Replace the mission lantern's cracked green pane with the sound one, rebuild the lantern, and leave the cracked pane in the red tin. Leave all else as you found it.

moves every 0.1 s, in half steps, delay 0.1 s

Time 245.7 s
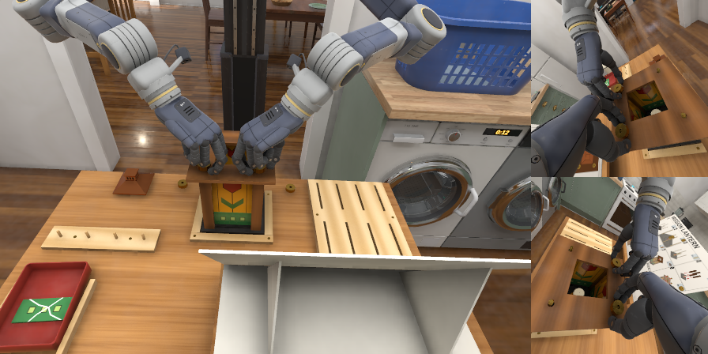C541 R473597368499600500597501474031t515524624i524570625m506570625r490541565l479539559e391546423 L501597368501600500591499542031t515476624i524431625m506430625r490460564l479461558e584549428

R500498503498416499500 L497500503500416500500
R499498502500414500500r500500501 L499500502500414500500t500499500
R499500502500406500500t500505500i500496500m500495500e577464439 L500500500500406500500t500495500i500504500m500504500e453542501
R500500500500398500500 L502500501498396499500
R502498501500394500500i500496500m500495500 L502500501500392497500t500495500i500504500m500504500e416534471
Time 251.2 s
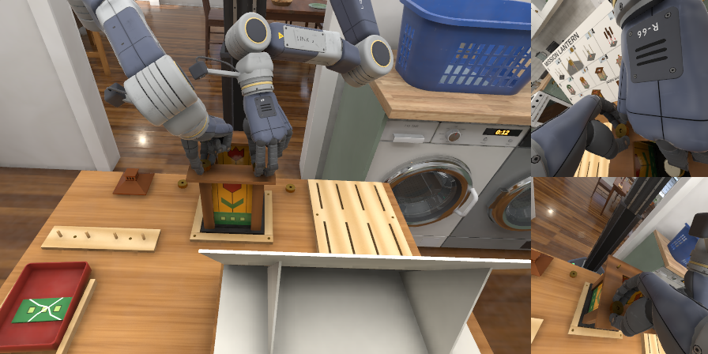C541 R473597368500600500530500595019t515529624i523563625m506563625r490540558l479540553e426533403 L500597368500600500462500592019t515470624i524437625m506436625r490460558l479461553e561564426

R499500504500588500500t503521493r499501498l500501499 L503500503501588498500r500499499l500499499
R499500504500606500500e394538543 L502500501500606500500e589476533
R500500503501608498500 L500500503499608502500
R500498503500602497500r500502499l500501499 L500500503499602502500m500508497r500499499l500499499
R500498503498594499500e428530558 L500500503502594501500e550444489
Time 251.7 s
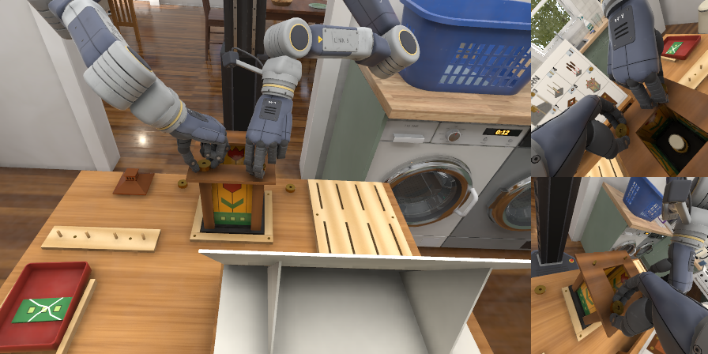C541 R473597368499600500591501541019t514530624i523563625m506564624r490542556l478541552e401543415 L501597368501600500544499590019t516470624i523436625m506436624r490459557l478459552e581556432

R500498503498588499500 L500500503500588503500
R500498503500584497500 L499500502499584502500i499510497r500498499
R500498503500584497500e471530546 L499500502499584502500
R500498503500584500500e487536541 L499500502500586503500
R500498503500586500500 L499500502502586501500
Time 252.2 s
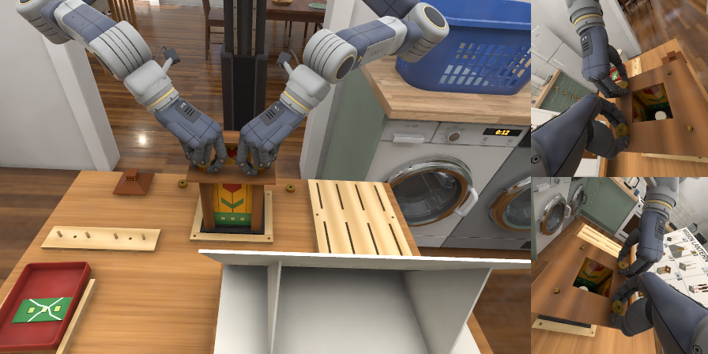C541 R473597368500600500592500460019t514530624i523564625m506564625r490543556l478542551e390551428 L501597368501600500596499529019t516470624i524436625m506436625r490457556l478459551e583546424

R500500503500588500500 L499500502500588500500
R500498503500590500500 L497500503499592502500
R500498503500596500500 L497500503500598500500
R499498502500604500500t504519494m499490497e571542488 L497500503500604500500t499480493i498509497e402458434
R499498502499610502500t502509498i499496499m500495499 L497500503500608500500t499490498i499504499m500504499
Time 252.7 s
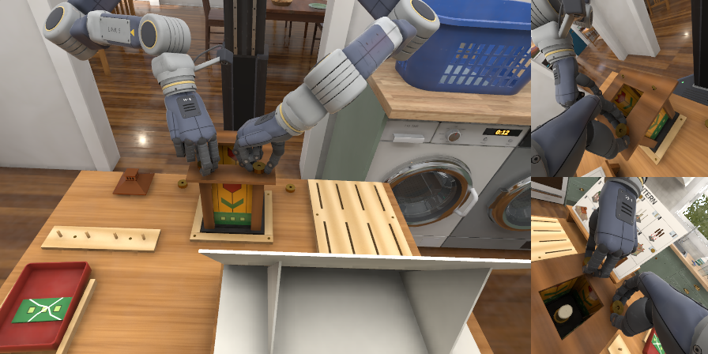C541 R473597368501600500528500404019t513530624i523563625m506564625r490543556l478542551e400563432 L501597368500600500583500444019t516470624i524437625m506436624r490457556l478459551e564539409

R497498500500610503500t501500500i500501500m500500499e592514459 L499500504501608498500t500501500i501500500m500499500
R497498503500552503500t501499500i500502500m500502499 L499498504501552498500t500502500i500499500m500498500
R497500503500462503500t502498500i500503500m500503500 L499500504501462498500t499503500i500497500m500497500
R499500504502408501500t502497500i500504500m500504500e425484527 L501500506498408499500t499503500i500496500m500496500e592530536
R502498504500392500500t502500500i500501500m500501501r500499502l500499502 L502498504498394499500t499500500i500499500m501499501r500501502l500501502
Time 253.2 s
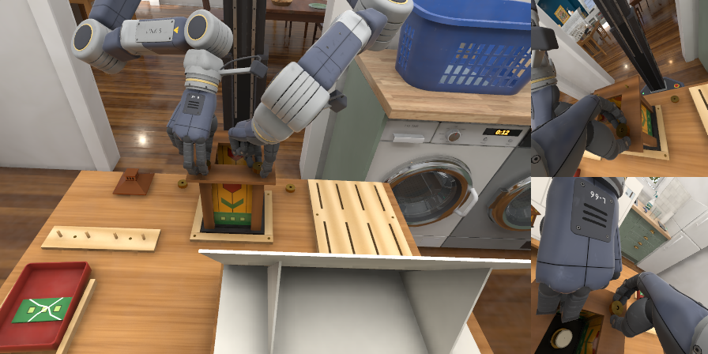C541 R473597368500600500497500400025t513527624i524566625m506567625r490543556l478542551e403564431 L500597368500600500562500422024t515473624i524434625m505434625r490457556l478459551e561537407

R502498504500394500500i500496500m500496500r500497510l501497509e427456508 L502498504500396500500i500504500m501504501r500503510l501502509
R499500502500402500500i500496500m500496500 L500498503502402501500t500499500i499505500m501504500e577530557
R497502500500408500500i500496500m500495500r500499507 L499500502499406502500t500498500i499502500m500502500
R497500503501410498500t501505499i500499500m500498499l500500501 L502500501497410500500t501490498i499502499m500504498r500500501l500500501
R499498504501414498500t501513497i499495499m500495498r500500498l500501498 L502500504500416500500t502482495i499506498m499507497r500500497l500500497e534528548
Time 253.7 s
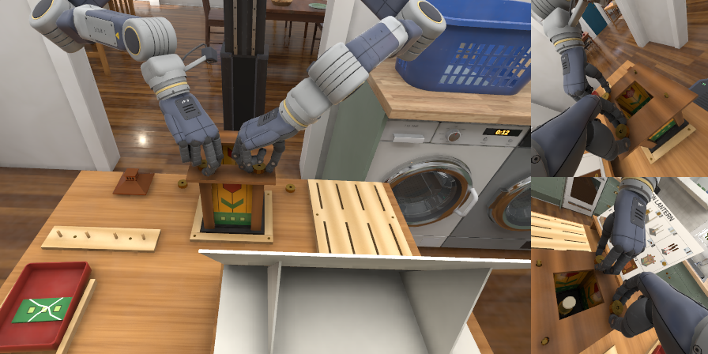C541 R473597368499600500579501439023t515527624i524565625m506565625r490540566l479539560e389550428 L501597368501600500600499505023t515473624i524436625m507435625r490460565l479461559e581545423

R502500504500466497500t502520494i498491497m500492496r500500497l501500497e512508494 L500498503502466501500t503479493i499510497m499509496
R502500504501536498500t501519494i498490497l501500497e511538524 L499498502500536500500m499510496r500500497
R501498506500576500500t501520494i499490497m500491497r500500497l501500498 L497498503500578500500i498511497m500511496r500500497l501499498
R500498503500588500500r500500497l500500498 L496498505499590502500t504481494m500509496l501499498
R499498502498590499500t506519494m499489496l500500498 L498498506499588502500t501481494m500508497r500500497l501499498
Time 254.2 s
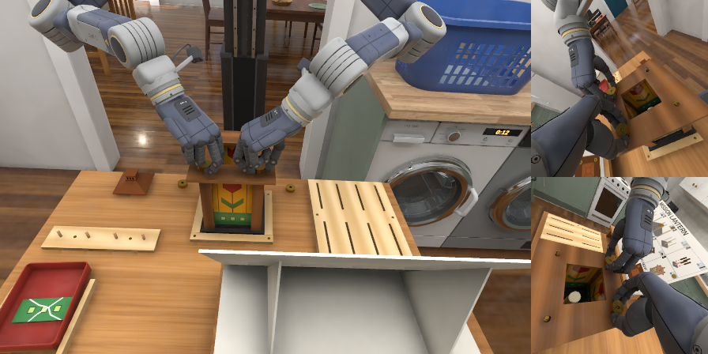C541 R473597369500600500572501430019t511531623i524563625m507565625r490540562l479539556e392557432 L501597368500600500600500492018t517470624i524436625m506438624r491460561l479460556e576545419

R497498500498562499500t510519494r500500497l500500498 L498498506502560501500t498480493r500500497l500500498
R500496503498524499500 L499496507501524498500
R502496504t513519494r500501497l500501498 Lt494480493m501505498r499499498l500500498
L499498507500502500500
hold
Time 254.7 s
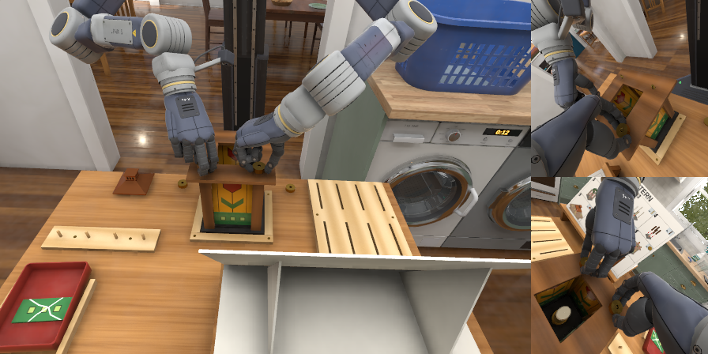C541 R473597368500600500542499409017t510531623i525564625m506563625r490541558l479540553e396562434 L501597368500600500591500458018t518470624i523436625m506438624r490459557l479460552e570543414

Rt512520494i497490497m500492497r500501499l500501499 Lt496480493r500499499l500499499
Rt511517494i498491497m500494497 L499498504500502500500
Rt504507498i499496499m500497499 L501498506500536500500
Rt499500500i501500500m500501500r500499500l500499501 L501498506498582499500t495480493r500498499
Rt500498500i500502500m500502500 L499498504500604497500e391452443
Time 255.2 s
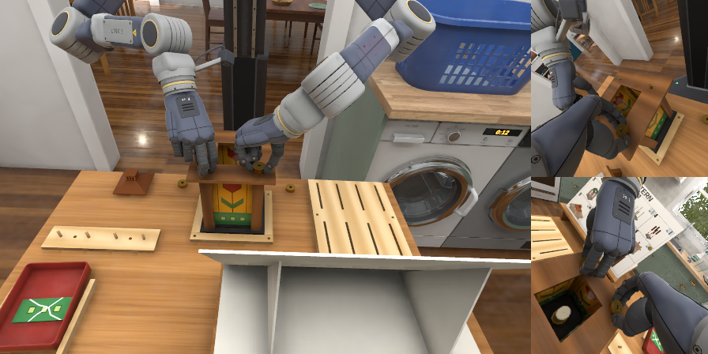C541 R473597368500600499542499409018t510530623i525564625m506563625r490542557l478541552e396562434 L501597368499600500580500440018t517470624i524436625m506437625r490458556l478459551e562540409

Rt501497500i500503500m500503500 L499498504501606498500
Rt501496500i500504500m500504500 L501498506500574500500
Rt503495500i500504500m500504500r500500502l501500502
Rt504497500i499502500m500503500r500500506l501498503
Ri499501500l501499505
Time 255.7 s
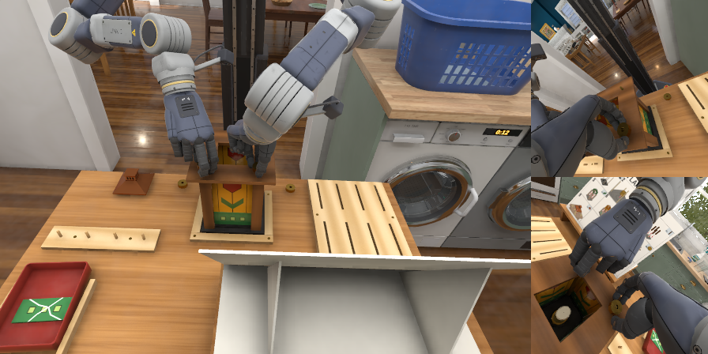C541 R473597368501600500542499409029t511525624i525569625m506568625r490540558l478540554e396562434 L500597368499600500530500405018t514470624i523435626m506440624r490457556l478459551e546534403

Rt502499501r500500503
Rt501500501m500501500r500500502l500500503
Rr500500502 Li499512496m500503499
R502498504t501500500l500500502
R503498505r499500502
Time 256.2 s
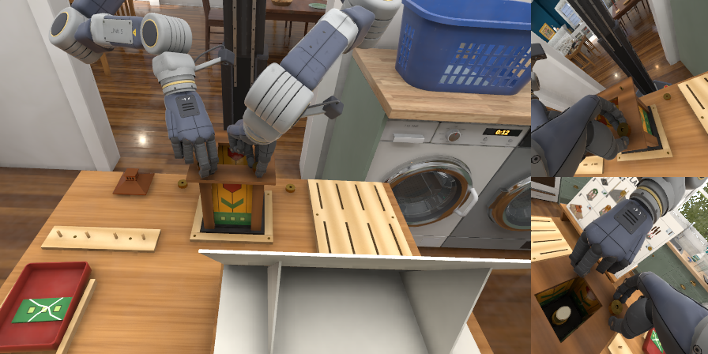C541 R473597368501600500542499409031t514524625i524570625m506570625r491540564l479539559e396562434 L500597368499600500530500405018t514470624i524435625m506439624r490457556l478459551e546533403

hold
Rr500500501
hold
Lt499488497i499507498m500502499
Lt500498500i500501500m500501500
Lt500501500i500499500m500499500
L506498505t500502500i500497500m500497500
Lt500502500i500496500m500496500
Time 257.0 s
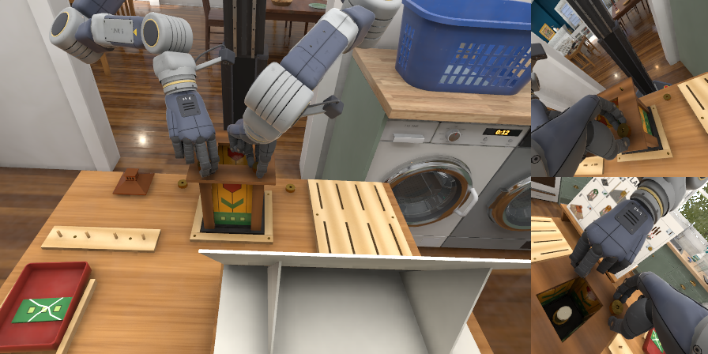C541 R473597369501600500542499409031t515524624i524570625m506570625r490540566l479539560e396562434 L500597368500600500530500405023t514473624i524434626m506438625r490457556l478459551e546533403

Lt500503500i500496500m500494500r500501501l500501501
Lt501503500m500494501r500501502l500501504
Lt501502500r500502506l500501503
Lr500501504l501501506
Lr500503504
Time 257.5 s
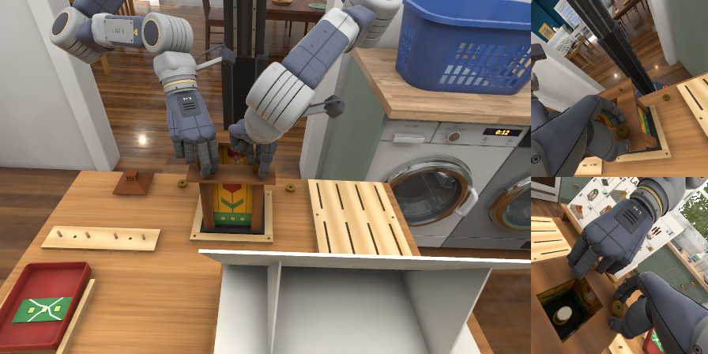C541 R473597368501600500542499409031t515524624i524570625m506570625r490540566l479539560e396562434 L501597368500600500530500405031t515476624i524430626m506431625r490459561l478460555e546533403

L502500504500484500500r500502503l501501504
L502500504500442500500r500501503e558514514
L502500504500406500500
L503500503500392500500r500500502
L503500503499390502500t500495500i500505500m500505500r500499502e599546562
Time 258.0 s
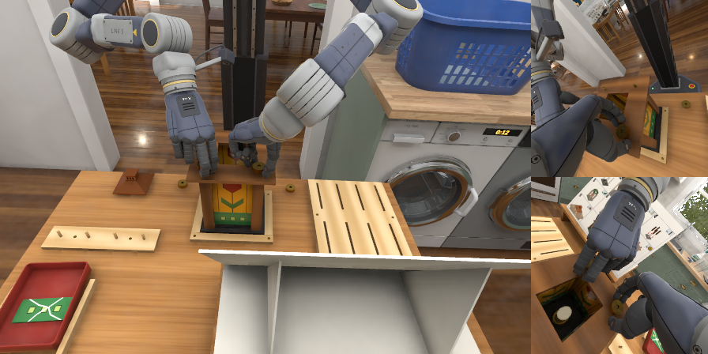C541 R473597368501600500542499409031t515524624i524570625m506570625r490540566l479539560e396562434 L501597368501600500579500439031t515476624i524430625m506431625r490461564l479461559e564540410

L502500501499390502500m500501500
R499500502 L499500502500392500500t500495500i500505500e574534567
L499500502500396500500t500499500i500501500m500501500
L497500503499408502500t501491498i499504499m500506499r500500499l500500499e532538556
L497498503499446502500t502483495i498508498m500510497r500500497l500500497
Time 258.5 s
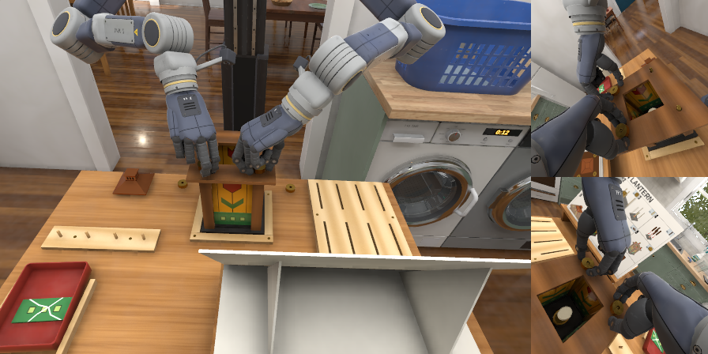C541 R473597369500600500542499409031t515524624i524570625m506570625r490540566l479539560e396562434 L501597368500600500595499532022t514472624i524435625m506434625r490460566l479461559e582550427

L499498502500492500500t503479493i498510497m500510496
L500500500500542500500r500500497
L500500500500580500500t505479493i499510497m500510496r500500497l501499498
L499498502500598500500t502480494l501499498
L496498505500604500500i499512496m500508497r500500497l501499498
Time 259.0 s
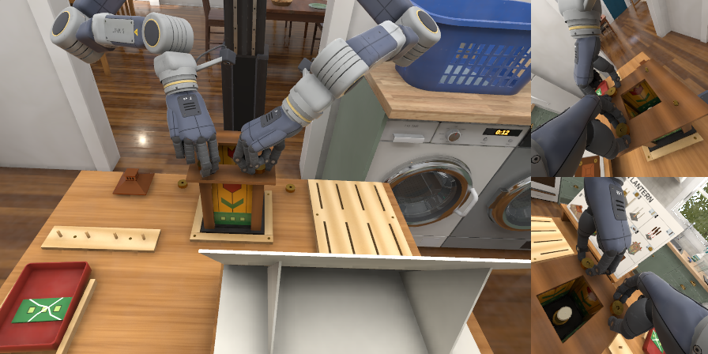C541 R473597368500600500542499409031t515524624i524570625m506570625r490540566l479539560e396562434 L501597368500600500599500489018t521469624i524435625m506438624r491460561l479460555e576547420

L497498507500572500500t494481493l500500498
L499496507499528502500t490481493m500506498r499500497l500500498
Lt488481493i498510497l500500498
L500498503
Lt490484494i499507498r500499499l500499499
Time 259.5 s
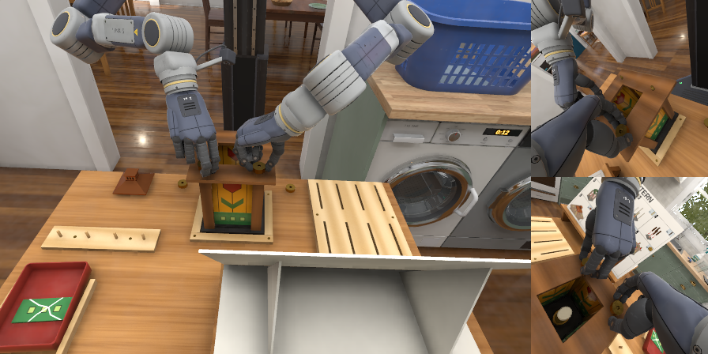C541 R473597369500600499542499409031t515524624i524570625m506570625r490540566l479539560e396562434 L501597368499600500591501458016t522469624i524438625m505437625r490460558l479460552e570544415

Lt496493498i500503499m500503499
Lt501500500i501500500m500500499r500500501l500500501
Lt501502500i500498500m500498500
Lt500503500i500497500m500497500
Lt499504500i500496500m500496500
Lm500496500
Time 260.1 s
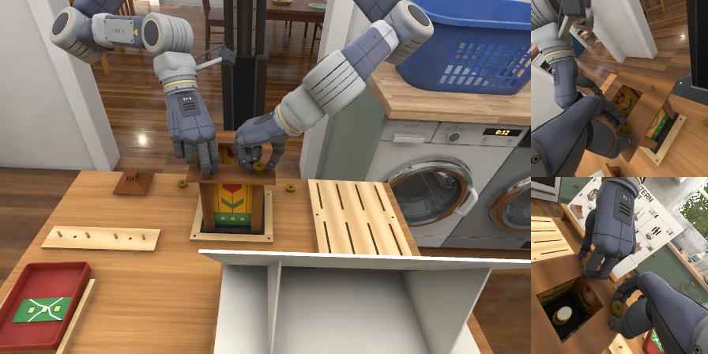C541 R473597368500600500542499409031t515524624i524570625m506570625r490540566l479539560e396562434 L501597368499600500591500458022t524472624i524435625m505435625r490460558l478460553e570544414

Lt499502500i500498500
R500500503500498500500 L500498503500498500500t496502500i500498500m501498500r500500503l500500502
R500500503502468501500 L500500503501468498500t494501500r500500504l500500503e522506515
R500500503502430501500 L500500503501432498500t494501500r500501504l500500503
R497498503500412500500 L502500504500414500500t496501500i499499500m500499500r500500502l500500503
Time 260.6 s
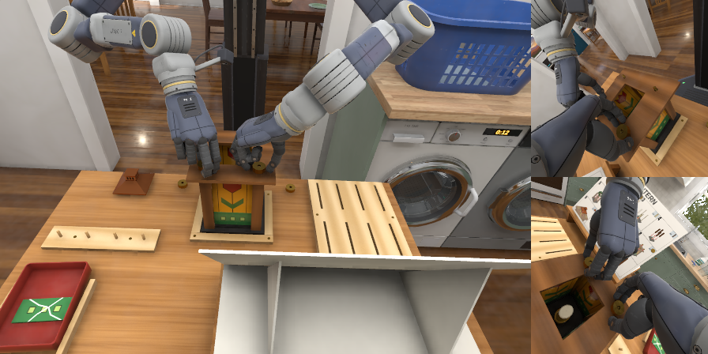C541 R473597369500600501558501418031t515524624i524570625m506570625r490540566l479539560e393557432 L501597368501600501597500475029t519475624i524431625m506431625r490460562l478460555e575546419

R497498503500410500500 L502498504497410500500t497501500r500500502
R500490500498426499500 L500490503499426502500r500500502
R500470500500460497500 L499470502499460502500r500500502l500500501e506514518
R489458507t500497500i500503500m500503500 L508458506500488500500t500503500i500497500m500497500
R468462521e473484514 L529462521r500499502l501501502
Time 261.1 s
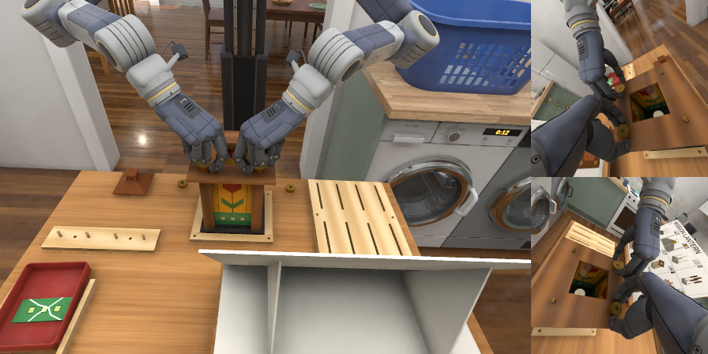C541 R473593369500600500594500466031t515524624i524570625m506570625r490540566l479539560e390549427 L501593368500600500594500534031t515476624i523430625m506430625r490461565l478460558e582552428

R447474534t500498500e457494537 L552474537t500502500
R428488548e452506559 L571490549l501501501
R422500553500500500500e454512573 L580502554
R422506553e460510578 L578506553
R430516552e470512576 L569514551
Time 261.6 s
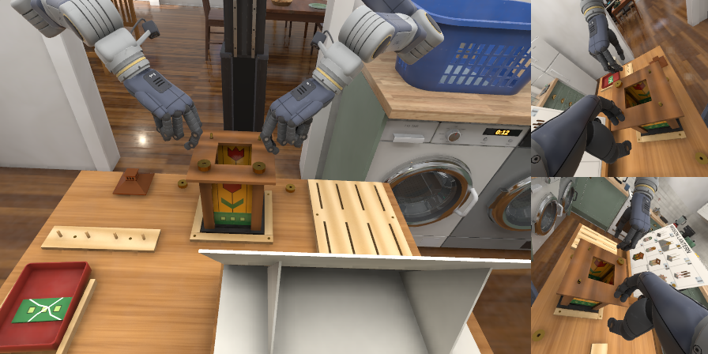C541 R456589379500600499594499465037t515521624i524573625m506573625r490540566l479539560e377550444 L518589379500600499594501535036t515479624i523428625m506427625r490460566l479461560e593554446

R446530549 L555528550
R464546548 L536546547
R484560546 L518562548
R496574546 L502574548
R506580546e514528550 L494580546e481526552
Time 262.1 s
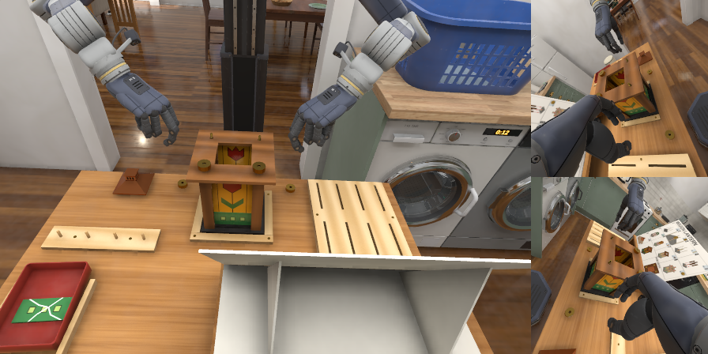C541 R445602392500600500594499465037t515521624i524573625m506573625r490540566l479539560e376558464 L529602392500600499594501534036t515479624i523428625m506427625r490460566l479461560e592562466

R509582546e515524545 L490584544
R510584544e517524542 L490584544
R511584537 L489584540
R513584526 L489582527
R512576514 L487574513
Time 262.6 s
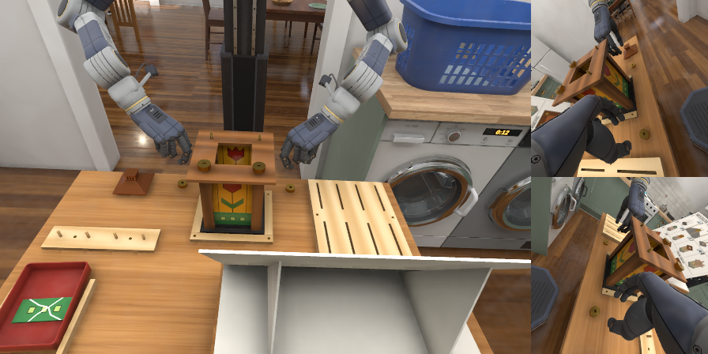C541 R448625404500600500594500465037t515521624i524573625m506573625r490540566l479539560e382564474 L526625404500600500594500534036t515479624i523428625m506427625r490460566l479461560e587568478

R509558505 L489558504
R506538499 L493538499
R503516500 L497516500
L500502503
hold
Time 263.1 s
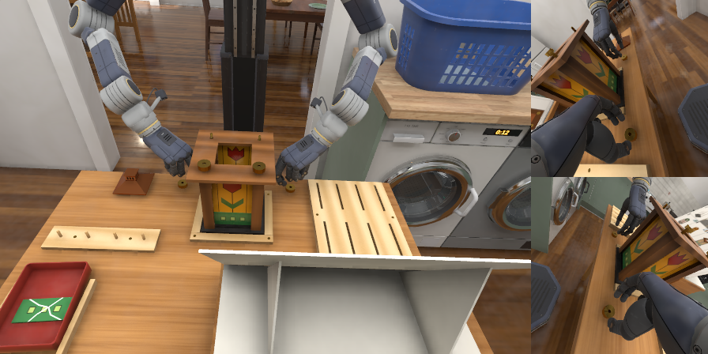C541 R450637404500600500594500465037t515521624i524573625m506573625r490540566l479539560e384567474 L524637404500600500594500534036t515479624i523428625m506427625r490460566l479461560e584570477

hold
hold
hold
R498498499 L500498500
hold
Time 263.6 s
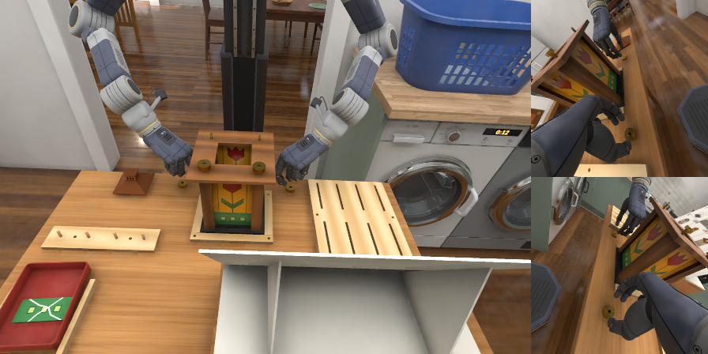C541 R449637404500600500594500465037t515521624i524573625m506573625r490540566l479539560e384567474 L524637404500600500594500534036t515479624i523428625m506427625r490460566l479461560e584570477

hold
R500518503 L499518502
R500536503 L500536503
R502540501 L500540503
R500532500 L499534502
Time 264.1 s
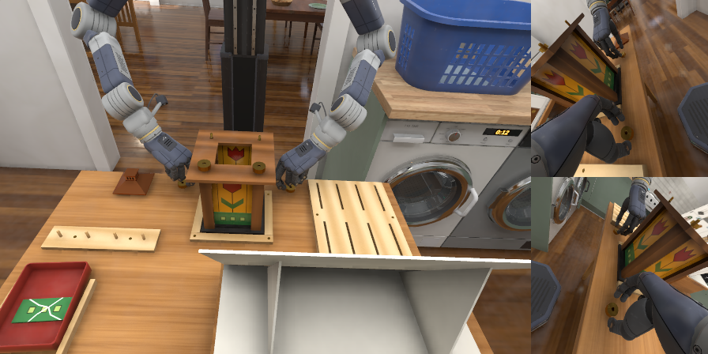C541 R450643404500600500594500465037t515521624i524573625m506573625r490540566l479539560e386569473 L524643404500600500594500534036t515479624i523428625m506427625r490460566l479461560e582572477

R499518502 L499518502
L500504503
R500500503
Rt500505500i500496500m500496500 Lt500496500i500503500m500503500
Ri500490500m500489500 Lt500490500i500510500m500510500
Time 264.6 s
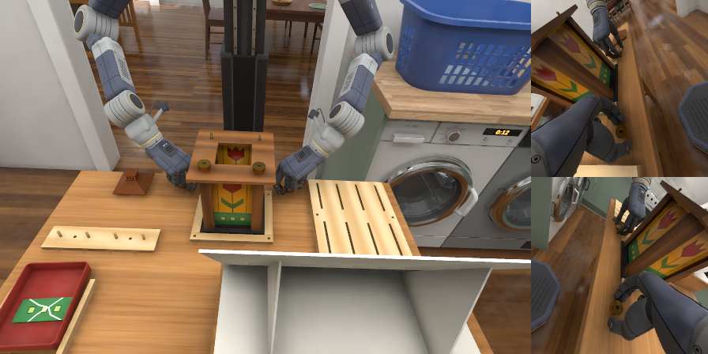C541 R449645404500600500594500465036t515521624i524572625m506572625r490540566l479539560e387569473 L524645404500600500594500534035t515478624i523428625m506428625r490460566l479461560e581572477

Rt500505500i500493500 Lt500495499i500501500m500501500r500500499
Rt500505500i500495500m500495500 Lt501487497i500505499m500505499r500500497l500500498
Ri500497500m500498500 Lt502480494i499508498m500508497
Rt500505500 Lt502481494i499510498m500510497r500500497l501500497
Rt500505498i499498499m500498499 Lt501484495i499510498r500500497
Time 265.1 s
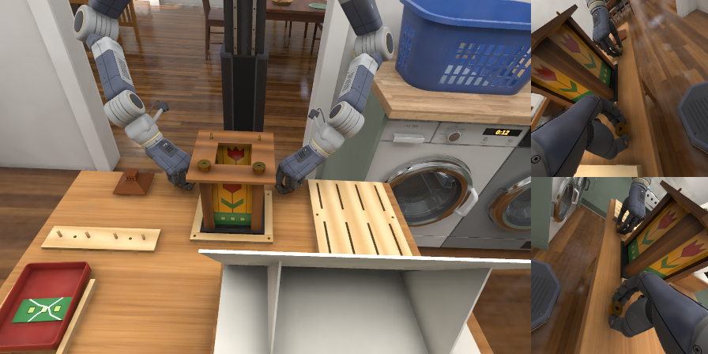C541 R449645404500600500594500465022t515526625i524563626m506563625r490540566l479539560e387569473 L524645404500600500594500534019t516468623i524434625m506434624r490460563l479461557e581572477

Rt501513496i499494498m500494498r500500498l500500498 Lt501483495m500509497r500500497l501499497
Rt502520494i498491497m499491496r500500497l501500497 Lr500500497
Rt502520494i498490497m499490496 Lr500500497l500500498
Rt502520494i498489497r500500497l501501497 Lt501483494i498509497l500500498
Rm500490496r500500497 Lr500499497l500500498
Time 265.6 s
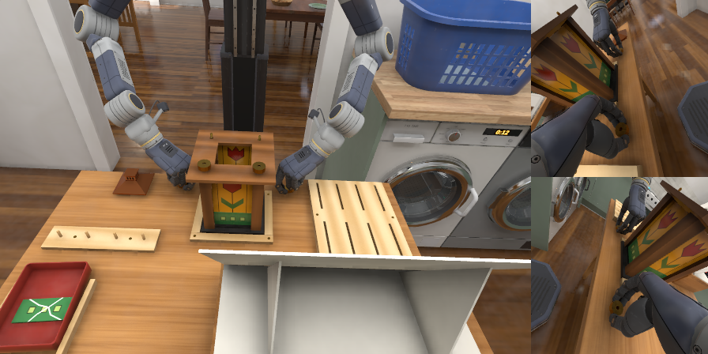C541 R449645404500600500594500465019t515529624i523563625m506562625r490540562l479539557e387569473 L524645404500600500594500534019t516468624i524435625m507434624r490460559l479460554e581572477

Rl500500498
Rr500500497l500500498 Ll500499498
hold
R500496503r500501497l500501498 L502496501r499499499
R500474503 L500474500
R499448502500498500500 L500448500500502500500
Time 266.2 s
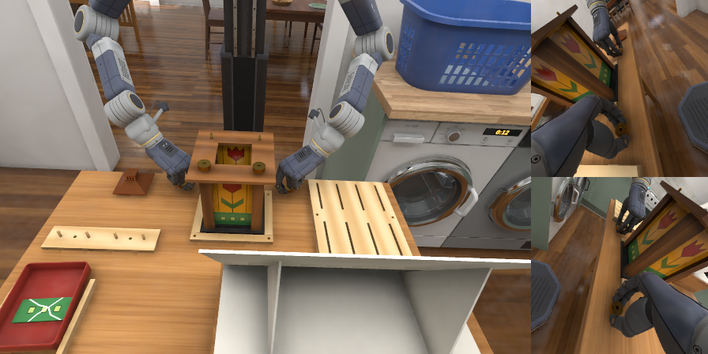C541 R450645404500600500594500465019t515528624i524562625m506561625r491541558l479540553e386569473 L524645404500600500594500534019t516468623i524435625m507434624r490459557l479459551e582572477

R494422498500490500500r499501499l500501498 L506422499500510500500r500498499l500499500
R491404495500482500500 L511404496500518500500
R489396494500476500500 L512398494500524500500
R488396493500472500500t501520494r500501499 L512396492500528500500
R486396492500472500500 L513396490500528500500
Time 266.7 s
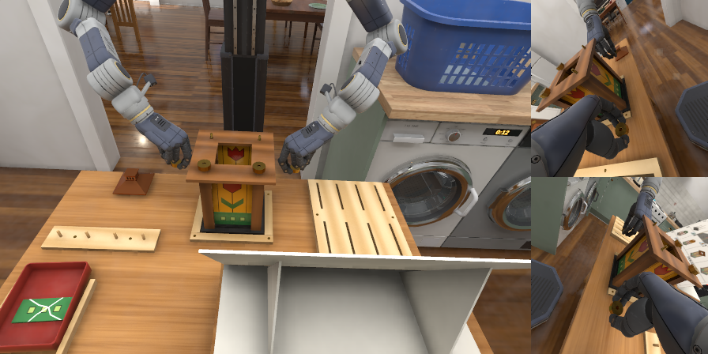C541 R447620403500600500598500480019t515528624i524562625m506561625r490542557l478541551e378560467 L527620403500600500598500520019t516468623i524435625m507434624r490457556l478458551e591564470

R488396493500472500500 L512396492500528500500
R495402493500474500500e477452446 L505402494502526501500
R506412492500476500500t502519495i499491497m500492497l500501500e484454441 L495412493503522500500
R529430490500482500500 L472430490500518500500
R556450488501488498500t502518495 L446450487500512500500
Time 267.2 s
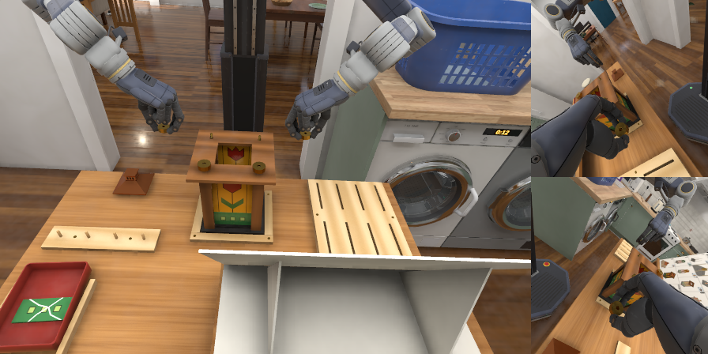C541 R447594400500600499600500505019t514528624i524562625m506562625r490543556l478542551e373549453 L527594400500600500600500496019t516468623i524435625m507434624r490457556l478458551e597554455

R580470487t502517495 L420470487500506500500e479484424
R592486487t502515495i498492497m500492497 L408486487e469490424
R590496490500500500500t502514496i498493498m500493498 L412496488e463498434
R575504493 L427504492e463502450
R545518498t502516496m499493497 L456518498
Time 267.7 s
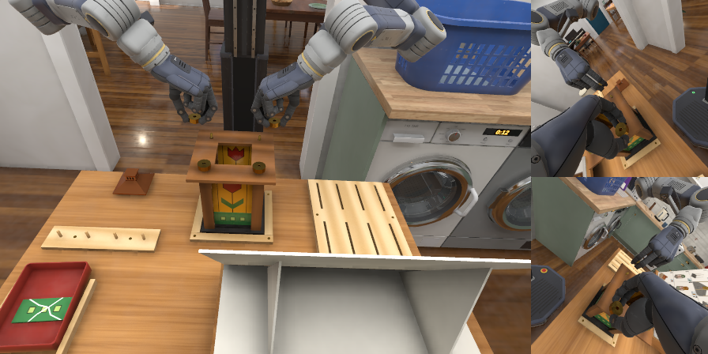C541 R469588396500600500600500509019t514528624i524562625m507562625r490543556l478542551e383548434 L505588396501600500600499491019t516468623i524435625m507434624r490457556l478458551e588552436

R517528501t502515496 L480530502
R505520504 L495520503
R500506503t502514496 L500506503
hold
hold
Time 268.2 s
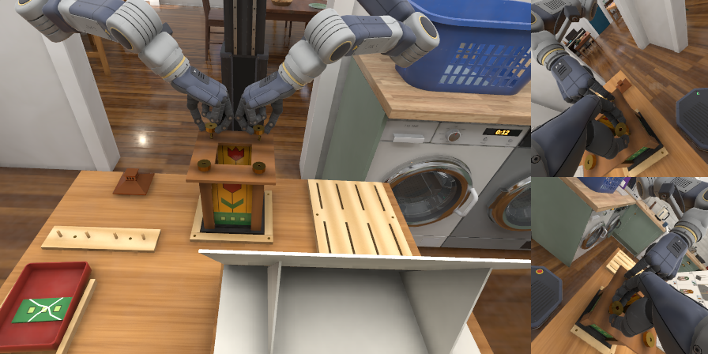C541 R473593396500600500600500509019t515528624i523563625m506562625r490543556l478542551e384550433 L501593395500600500600500491019t516468623i524435625m507434624r490457556l478458551e587554436

R500506500 L502506501
R500514500 L504514501
R500516503 L503516503
R500514503 L502514504
R499508502t501515496i499492497m500493497
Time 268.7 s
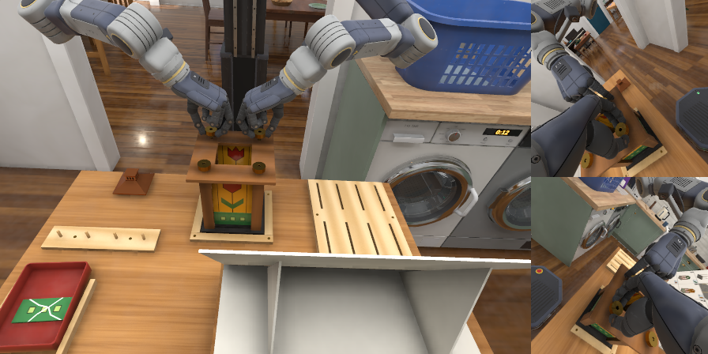C541 R474596395500600500600500509019t515528624i523563626m506562625r490543556l478542551e385551434 L501596395500600500600500491019t516468623i524435625m507434624r490457556l478458551e586556438

hold
L500500500
Rt501517495i499491497m500492497
R499500502499508502500t501519494i498490497m500491496 L500500500500508500500
R499500502499542502500e486506524 L500500500500542500500
R499502502500578500500 L502502501501578498500
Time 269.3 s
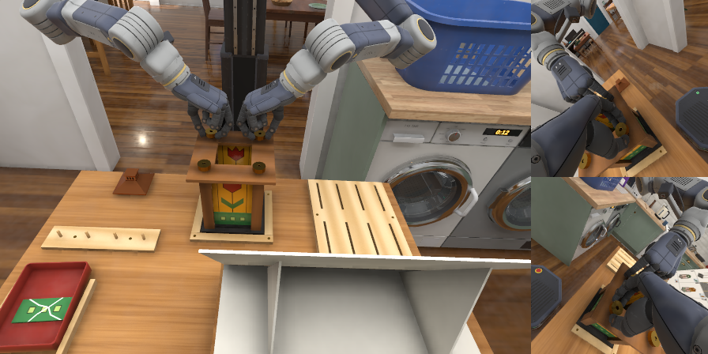C541 R473597395500600500600500501019t515528624i524562625m506562625r490543556l478542551e384552437 L501597395500600500599500484019t516468623i524434625m507434624r490457556l478458551e585554434

R499502502500596500500 L499502502501596498500
R499500502500598500500 L500500503500600500500e443458418
R500500503500602500500 L500500503500602500500
R502500501500606500500t503518495 L502500504500606500500i499508498m499508498e424456429
R502500501500608500500t501509498i499496499m500496499 L502500504500608500500t501492498i500504499m500504499
